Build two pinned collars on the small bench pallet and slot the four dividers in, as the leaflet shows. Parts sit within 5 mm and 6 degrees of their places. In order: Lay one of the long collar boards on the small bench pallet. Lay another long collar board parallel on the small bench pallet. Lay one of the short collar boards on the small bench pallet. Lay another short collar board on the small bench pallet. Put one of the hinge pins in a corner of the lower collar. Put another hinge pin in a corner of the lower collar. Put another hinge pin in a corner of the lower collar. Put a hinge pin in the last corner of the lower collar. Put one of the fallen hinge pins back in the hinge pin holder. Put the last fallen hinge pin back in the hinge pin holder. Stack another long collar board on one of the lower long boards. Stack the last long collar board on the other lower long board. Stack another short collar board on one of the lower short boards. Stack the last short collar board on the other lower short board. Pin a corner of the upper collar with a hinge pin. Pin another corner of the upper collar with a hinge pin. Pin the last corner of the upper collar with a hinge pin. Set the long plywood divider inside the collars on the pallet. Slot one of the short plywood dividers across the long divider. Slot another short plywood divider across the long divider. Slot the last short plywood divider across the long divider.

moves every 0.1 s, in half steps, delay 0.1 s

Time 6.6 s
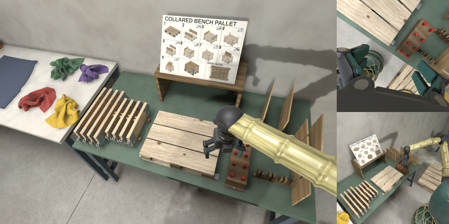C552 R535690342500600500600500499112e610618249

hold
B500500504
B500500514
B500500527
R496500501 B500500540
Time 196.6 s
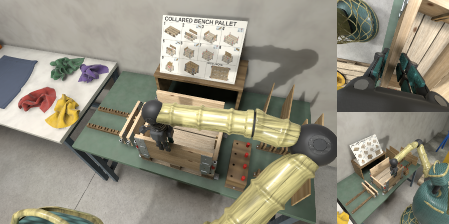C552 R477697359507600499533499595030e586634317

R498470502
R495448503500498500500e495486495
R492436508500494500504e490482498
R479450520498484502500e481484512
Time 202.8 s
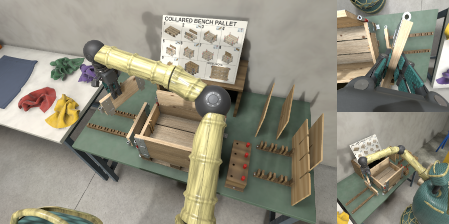C552 R420665415500600500433500574018e524628356

R524486503502574498500e513474480
R526496502502578498500e516480483
R526500502500580498500e513476480
R524498501500582498500e513474478
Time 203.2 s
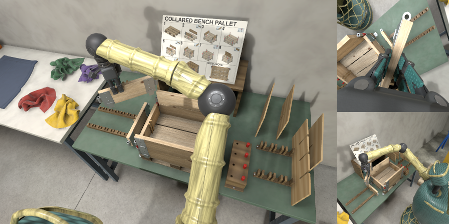C552 R426663416500600500490500600018e527623352

R524496501502582498500
R526496502502582500500
R526496502500582500500e510474476
R524496501500580498500e507478479
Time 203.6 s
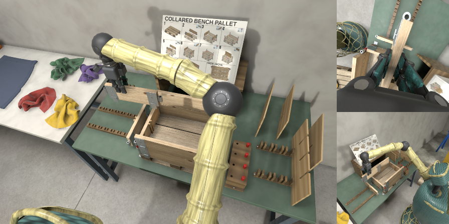C552 R431663416499600501543499590018e530617347

R524498503500580498500e505474479
R524496501500582500500e503470476
R527496500500582500500e504472474
R526498502500582498500e502472474
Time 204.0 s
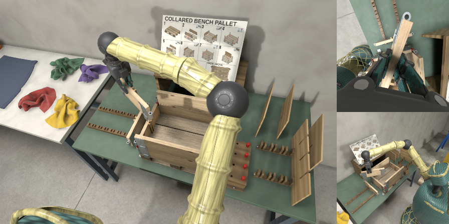C552 R436663417500600501587500549018e532611342

R526498504498580498500e499472475
R522496501500572500500e499474477
R520496500500564500500e499478479
R518496500500552500500
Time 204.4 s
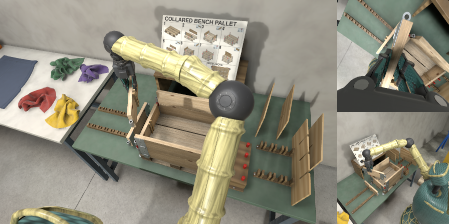C552 R442663417500600502600500494018e532606336

R518496502498540500500
R518500500498526500500
R520508500498512500500
R516532502498504500500
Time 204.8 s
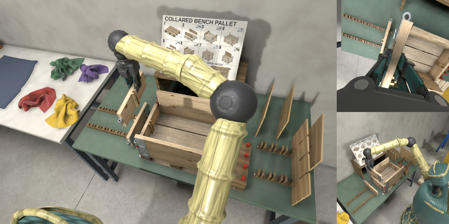C552 R446663418500600501595500468018e533604334

R510556500e518520512
R504580501e518528518
R502590498e514530522
R500588498e510528521
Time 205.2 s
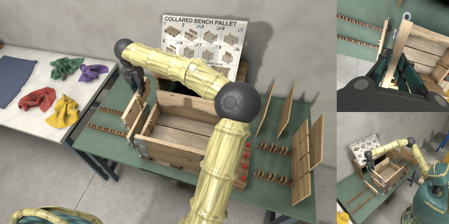C552 R448677418501600501594499467018e536609337

R498578498498500502500e506524520
R498560498e505518515
R500540498e504514511
R500520498e501508506
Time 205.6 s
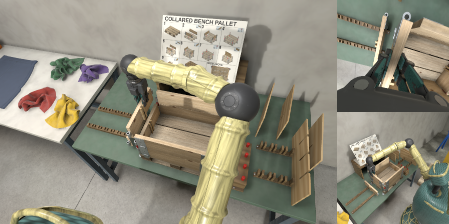C552 R448693418501600500594500467018e537613341

R498506500e500504502
R498500500e500502502
Re500502502
hold
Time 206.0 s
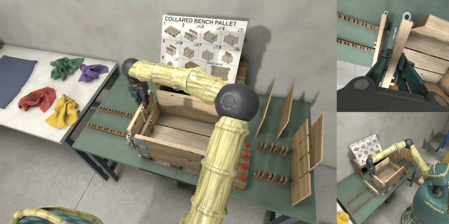C552 R448696418500600500594500467018e537613341

hold
R507498495
R514498493
R519500490
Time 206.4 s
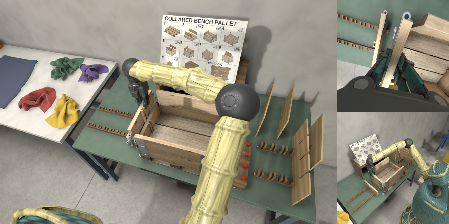C552 R450696417500600500594500467018e538613340

R519502490498502500500
R514504493
R509506496
R505508497
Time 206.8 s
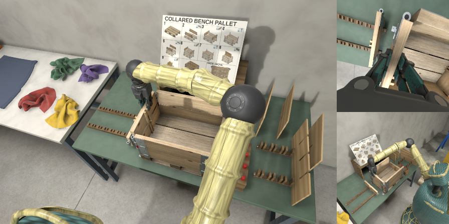C552 R453697416501600500594499466018e540613339

R500508498
hold
R500502500500500500512
Re505506503
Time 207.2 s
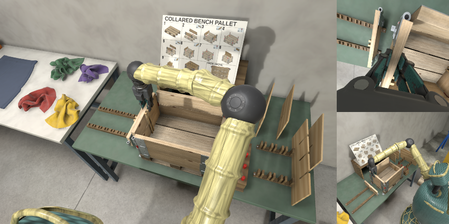C552 R453698416500600499594499466018e541613339

hold
hold
hold
hold
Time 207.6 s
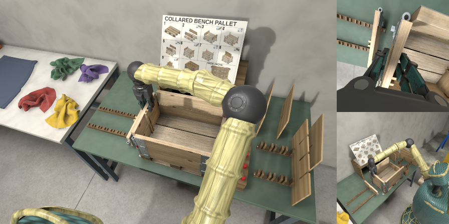C552 R453699416500600500594499466030e541614339

R498488500
R498474500
R496452501
R492440506500500500504e490486492
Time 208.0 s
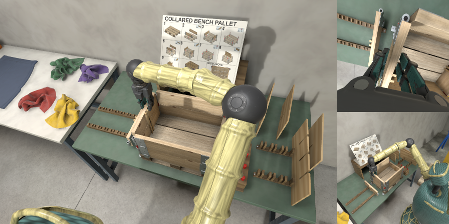C552 R453693416500600500594499466030e541612338

R477448521e476494507
R460472534
R442506547500500500500
R435536551
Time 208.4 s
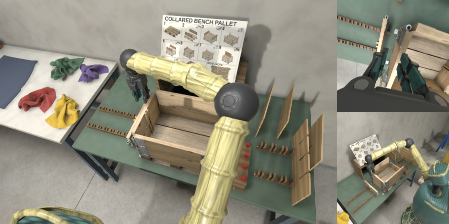C552 R445687423500600499594500466034e532612342

R445566545502500500500e448536548
R462586532e466544544
R477588521e478538534
R485578513e486532526
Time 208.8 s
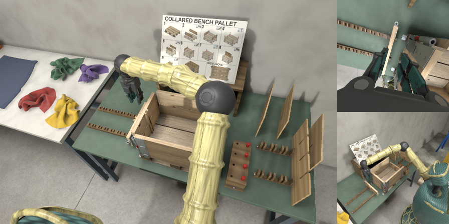C552 R436703430500600500594500466034e523620351

R487558505
R493540503
R498520502
R500510500
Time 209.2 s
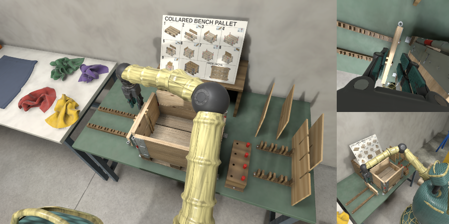C552 R434712431500600500594500466034e521623354

R500504498
hold
hold
R500500500
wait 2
R500512500500500500497
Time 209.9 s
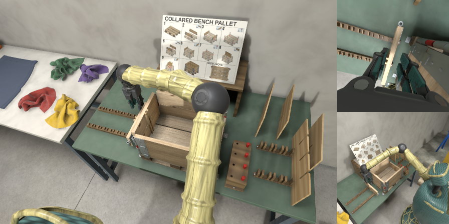C552 R434713431500600500594500466034e521623354

R500528500
R500550500e503524515
R500564500
R500568500
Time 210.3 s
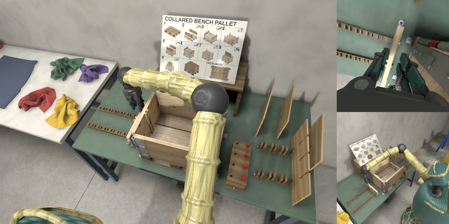C552 R434721431500600500594500466031e521628357

R500558500
R498548500e499524512
R500540500
R500526500
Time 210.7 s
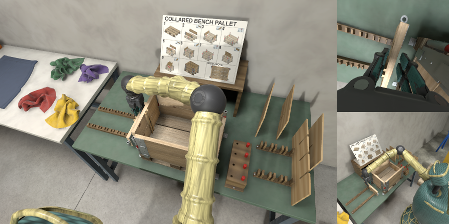C552 R434733431500600500594500466031e520632359

R498514498
hold
hold
hold
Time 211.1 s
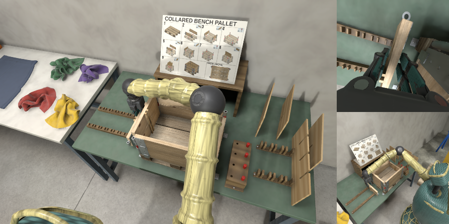C552 R434736431500600500594500466031e520633360

R500498500500500500469
hold
hold
hold
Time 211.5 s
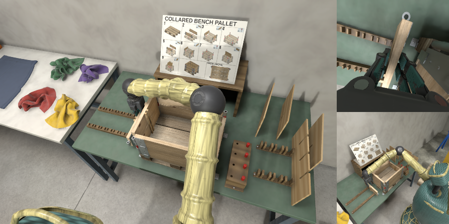C552 R434736431500600500594500466018e520633360

hold
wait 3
R500488500
R500472500
R498444500e507480489
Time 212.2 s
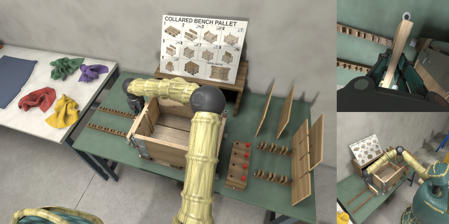C552 R435733431500600500594500466018e520631359

R498420500e510474484
R500410500
R502408498
R502408498e507468479
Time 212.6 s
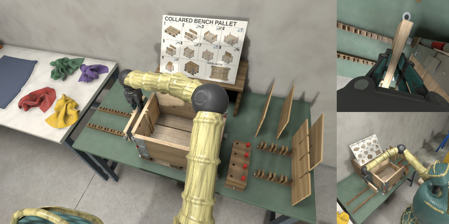C552 R435716431500600500594500466018e521624355

R504408499e509472479
R509402498e508468475
R512392494e509464471
R516388491e509462469
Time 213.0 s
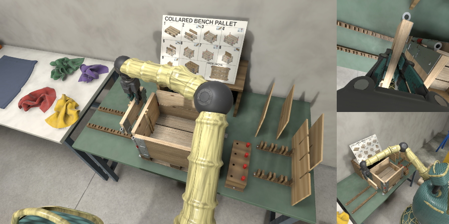C552 R436695431500600501594500466018e523617349

R516390491e507464471
R516392493e504466472
R516396493e502470474
R516414493
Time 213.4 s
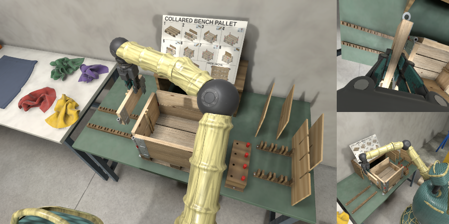C552 R440670429500600500594500466018e524610343

R516434493
R516460491
R523480489
R544492479e543498481
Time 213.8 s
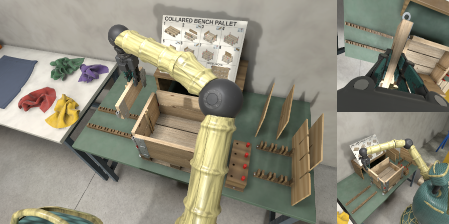C552 R444663427500600501594500466018e526606339

R564496469e565500474
R584498462498500502500e580500463
R596496458e586500454
R598496454e589502448
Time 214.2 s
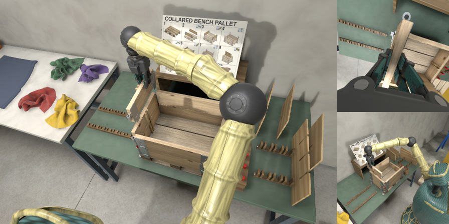C552 R461663420500600501594501466018e543606331

R600496455e588506446
R601498453e586510444
R601498453e583516443
R600496455e581518442
